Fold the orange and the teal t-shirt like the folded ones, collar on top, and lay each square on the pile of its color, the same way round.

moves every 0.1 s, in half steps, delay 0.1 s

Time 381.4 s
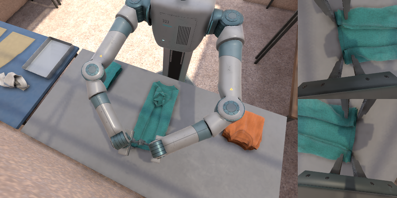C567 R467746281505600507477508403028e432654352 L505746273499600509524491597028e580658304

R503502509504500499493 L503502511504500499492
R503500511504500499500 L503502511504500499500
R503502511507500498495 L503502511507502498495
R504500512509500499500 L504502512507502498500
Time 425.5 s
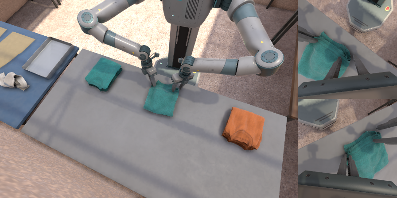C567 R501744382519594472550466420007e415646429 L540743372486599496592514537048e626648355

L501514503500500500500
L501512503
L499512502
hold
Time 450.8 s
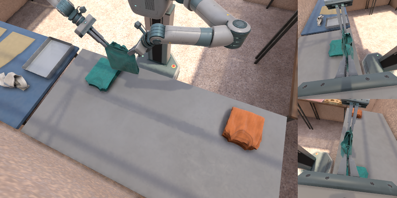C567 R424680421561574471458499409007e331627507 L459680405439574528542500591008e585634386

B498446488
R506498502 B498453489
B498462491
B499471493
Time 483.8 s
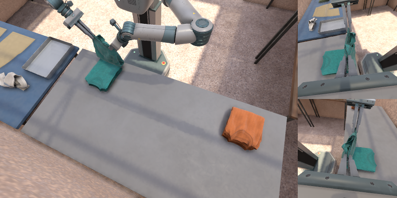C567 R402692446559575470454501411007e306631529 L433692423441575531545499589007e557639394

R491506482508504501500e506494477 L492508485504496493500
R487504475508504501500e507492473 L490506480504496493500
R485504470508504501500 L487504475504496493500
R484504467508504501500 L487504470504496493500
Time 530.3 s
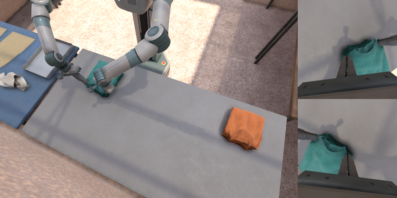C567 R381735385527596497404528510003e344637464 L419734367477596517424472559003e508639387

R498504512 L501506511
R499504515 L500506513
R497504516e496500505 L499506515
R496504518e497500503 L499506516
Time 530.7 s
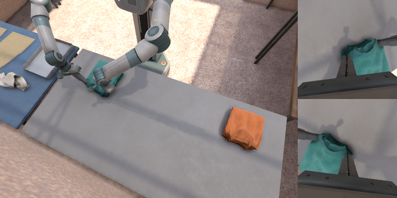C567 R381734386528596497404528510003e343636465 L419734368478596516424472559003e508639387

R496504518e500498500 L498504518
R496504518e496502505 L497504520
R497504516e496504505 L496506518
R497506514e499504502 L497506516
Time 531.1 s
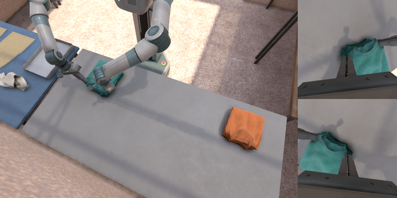C567 R380734388528596497404528510003e342635467 L419734369478596516424473559003e508638387

Re503506497
hold
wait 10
R499504502 L501504504
R501504498 L502504501
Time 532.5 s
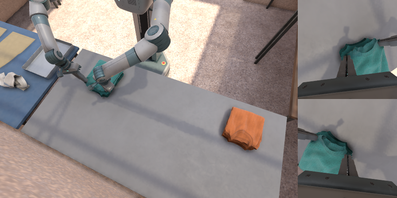C567 R380735389528596497404528510003e342635467 L419734370478596516424473559003e508638387

R501504496 L503506497
R504504493 L504506493
R505504491 L505506491
R506504489 L506506489
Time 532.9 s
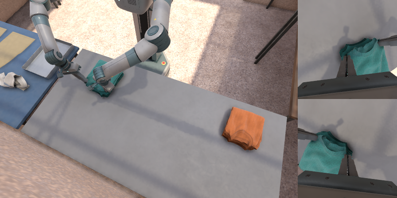C567 R380734388528596498404528510003e343635466 L419734369478596517424472559003e508639387

R506504487 L506506487
R506504487 L506506487
R506504487 L508506488
R506504487 L508504488
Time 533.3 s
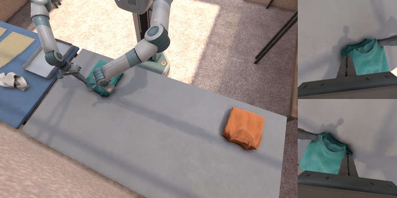C567 R381735386527596498404527510003e344636464 L419734368478596517424472559003e508639387

R504502493
R503500497 L504500495
R502498501 L502498501
R499496502
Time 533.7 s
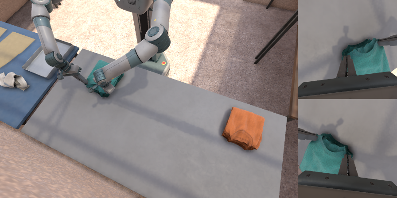C567 R381734385527596498404527510003e345636464 L420734367478596517424472559003e508639387

L501498503
hold
R501498503
hold
hold
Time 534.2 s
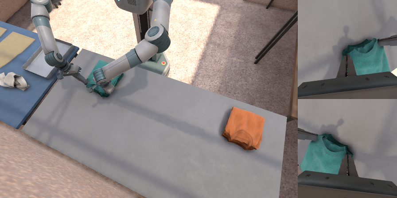C567 R381734385527596498404527510003e345636464 L420733367478596517424472559003e509639387

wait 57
R497496503498500499510 L504496501500500500510
R494490504498500499513 L506494500500500500513
R492488504 L507492498
R494488504 L507490498
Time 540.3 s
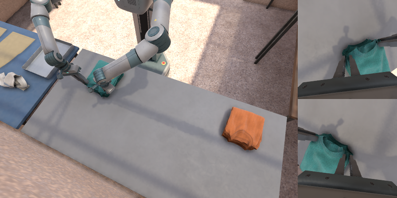C567 R381734385528596497404528510016e344635465 L420733366478596517424472559016e509639387

R494490504
L504492499
R492494504 L507494498
R490496505 L512496496
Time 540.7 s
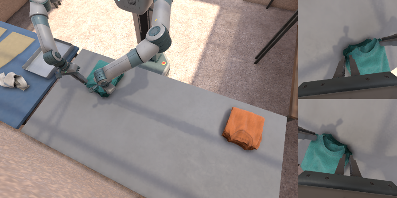C567 R380732386528596497404528510016e343635466 L421732366478596517424472559016e510638387

R483496507 L517496493
R478496508 L520496492
R478498508 L520496490
R478496508499500502508 L516496491500498500508
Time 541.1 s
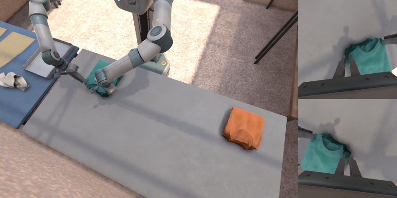C567 R377732386528596497404528510016e342635467 L424732364478596517424472559016e512638387

R483490507 L511488493503492497500
R488482504501498503508 L504480495504484493509
R492470504501496503500e510482495 L500466494507478492500
R494458504501494504508e510478495 L497458495508474490508e472478501
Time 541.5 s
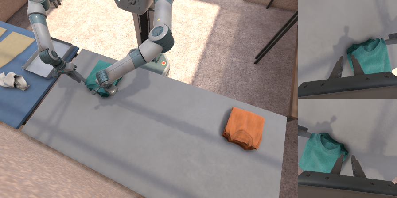C567 R374731387527596497404527509032e341634467 L425730363479596518421473555032e512637387

R496452505499494504500e507472498 L498456493509472491500e472474503
R496450505499494504500 L497460495508474490500e470482503
R496464505 L497474497507480492500e473490504
Le482502503
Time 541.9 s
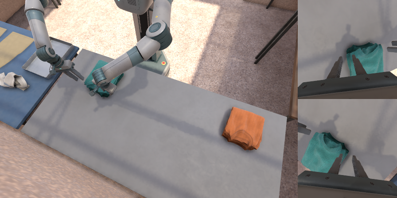C567 R374724387525597498403525506040e341628468 L425724362481596519412475541040e509633387

L500494500
hold
hold
hold
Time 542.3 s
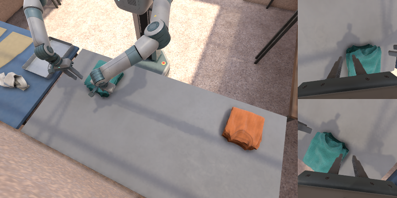C567 R373722387525597498403525505040e341628468 L425723361482596520411476538040e508633387

hold
R498486506501498503505 L499496502501490496510
R494474511501494503510 L496496501506480494520
R489464515501492504500 L492496499508472490500
R485460520501492504505 L489496501510468489510
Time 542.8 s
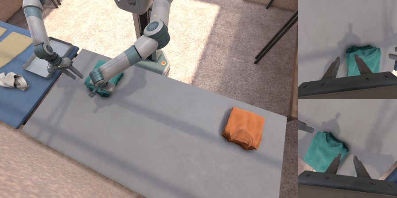C567 R373719388524597499403524503050e341626469 L424723361483596521407477530060e507633388

R484460524500492506500 L485496501511468487500
R482460528500492506505 L484496503511468487510
R483460532500490506500 L482496503511468487500
R481460532500490506505 L484496505511466487510e453510508
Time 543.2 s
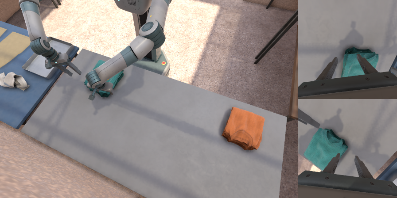C567 R370713392520598500402520499060e339621472 L422723361486596524402483512080e501634388

R485462533501490504500 L484496505510466489500e451506507
R483464532501492504505 L486498504510466489510
R485466531501492504500e492476516 L491498503510466489500
R487468527500492506503 L492498504510468489500
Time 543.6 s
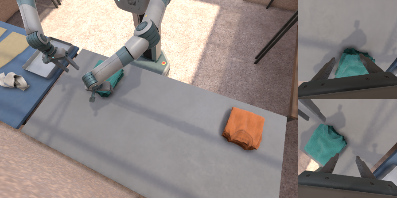C567 R367708396518598501402518494070e336617476 L419722361488595528401489492100e495634389

R491470522500492506500 L497500503510472489500
R493472521501494504504 L499504504508478490500
R494474517499494502500 L501510503507482492500
R494476517499496502503 L502516501504482493500
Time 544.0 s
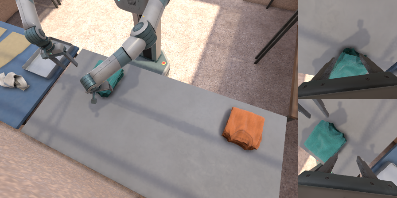C567 R365704399515599501402515490077e335612479 L418723361489595531402496478100e492635390

R497478516499496502500 L501520503504484495500
R497478514501496503500 L501522503504484495500
R499484510 L501516503
hold
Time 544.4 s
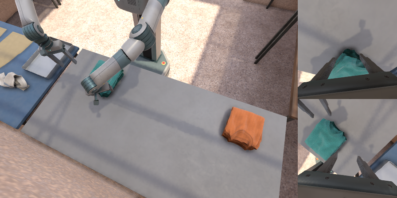C567 R365700401514599501402514488080e334610481 L418727361489594532405499470100e491638390

hold
L501498503500498500500
hold
hold
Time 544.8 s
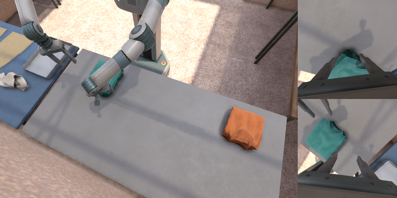C567 R365700402514599502402514488080e334610481 L418727361489594532405500469100e491639390

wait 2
L501514503
L501532503
L501546504
R501498503 L501552504
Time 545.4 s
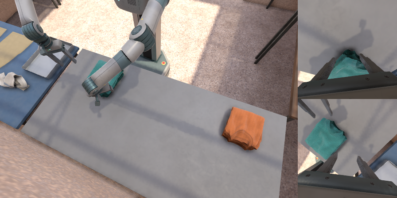C567 R365700402514599502402514488080e334610481 L418730361489594532405500469100e490641390

L501554504
L501552503
L503542505
L502532507e482526504
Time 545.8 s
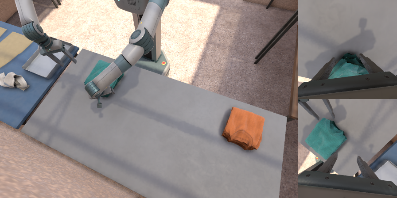C567 R365700402514599502402514488080e334610481 L418739361489594532405500469100e489647391

L501524511e484518505
L499520510
L498512512
L497508514
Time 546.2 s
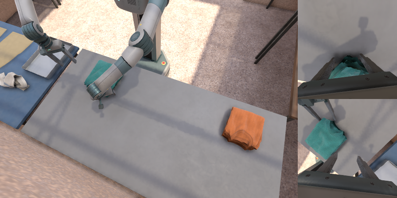C567 R365700402514599502402514488080e334610481 L418743362489594532405500469100e488649391

L496502518
L497500520
L497498520
L498498518
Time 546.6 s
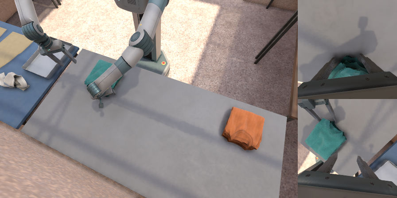C567 R365700402514599502402514488080e334610481 L417744365489594532405500468100e489648391

L498496518
L496496518
L496498518
L496498518
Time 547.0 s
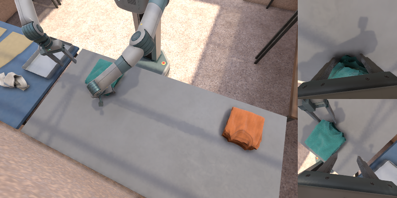C567 R365700402514599502402514488080e334610481 L416744367489594532405500468100e489647390

L498500518
L497500520
L497500520
L497500520
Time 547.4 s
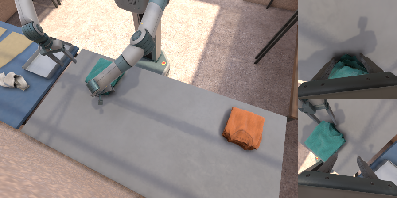C567 R365700402514599502402514488080e334610481 L416743369489594532405499468100e490646390

L496500520
L496500520
L496500520
L496500520
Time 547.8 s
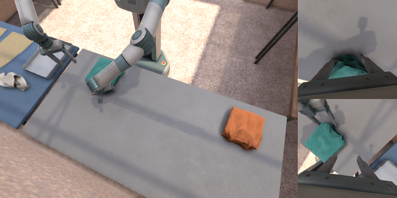C567 R365700402514599502402514488080e334610481 L415743372489594532405500469100e490645390

L497502516
hold
L499502508
hold
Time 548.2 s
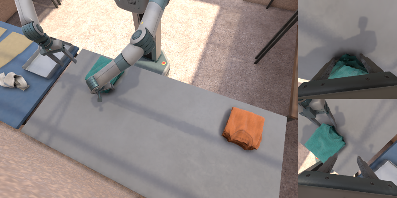C567 R365700402514599502402514488080e334610481 L414743373489594532405500469100e490645390

hold
L497502508
L495502509
L492502510
R501498503 L491502509
L491502509
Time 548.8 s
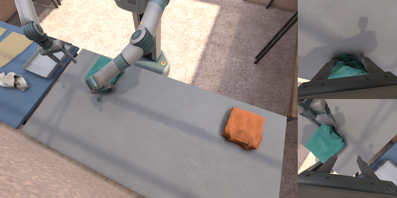C567 R365700402514599502402514488080e334610481 L414743374490594532405500469100e489645390

L491502509
L491502509
L489502509
L489502509
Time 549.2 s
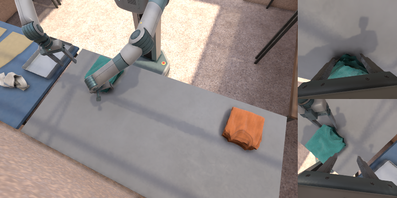C567 R365700402514599502402514488080e334610481 L413743375490594533405501469100e488645391

L489502509
hold
hold
hold
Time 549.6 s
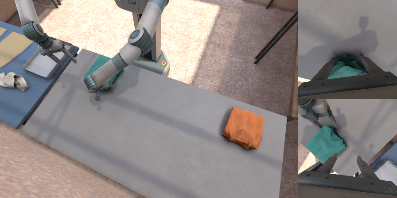C567 R365700402514599502402514488080e334610481 L412743376491594533405501469100e487646391

hold
R501498503500500500503 L501500498
R499496502500500500505 L503500491499498502503
R499494502 L508500484
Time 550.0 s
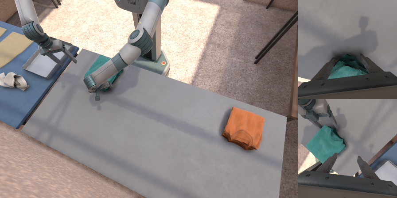C567 R365700402514599502402514488085e334610481 L412743375490594533405501469103e487646391

R499492502498500499503 L511496478
L513492479499500502500
R501492504499500502503 L515488482499502502504
L514480484498504499500
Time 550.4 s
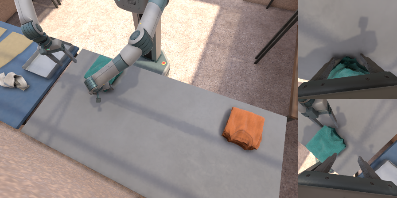C567 R364699402514599501402514488091e334609481 L413743372489594533405500469107e488646391

R499494504500500500503 L512466483497506497504
R499494502500500500500 L511446485495508496500
R499494502500500500503 L511430487495510496504e492458504
R499494504 L515420488495512496500e495452503
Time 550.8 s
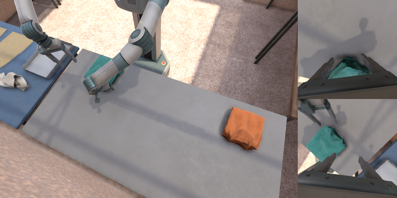C567 R364699402514599502402514488097e334609481 L415736369492595531404501473115e489642390

R501492504 L518420489493512496500e495446503
L526424492491516495500
R501494503500500500505 L534430494490520492505
R499494502 L546432496488524492500
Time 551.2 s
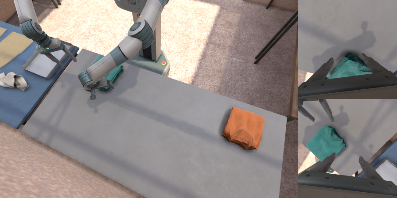C567 R364698402514599502402514488102e334609482 L418724367497596527402502481120e490632390

R499494502500500500503 L556434497489526490500
R499492504 L568436499489526490500
R501492504500500500503 L578440501489526490505
L583444503487526489500e552442503
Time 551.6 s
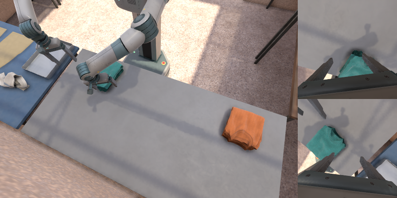C567 R363697402514599502402514488108e334608482 L427715367505598521400507494125e497623390

R501494503500500500503 L585446503487526489503e551442504
R499494502 L585452503487526489500e555448506
R499494502500500500503 L585456503489526490500e555454506
R499494502 L583462503490524492500e555460506
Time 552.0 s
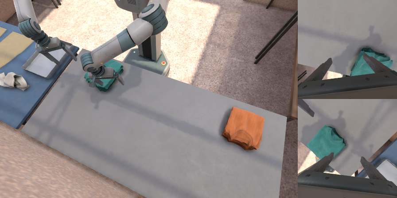C567 R363697402514599502402514488114e334608482 L441707367513598512401512508128e507613391

R499494502500500500503 L581466504490522492500e557468506
R499494504 L580470506492518493500e565490501
R499492504 L580472506492518493500e567494501
L580472506492518493500e566494503
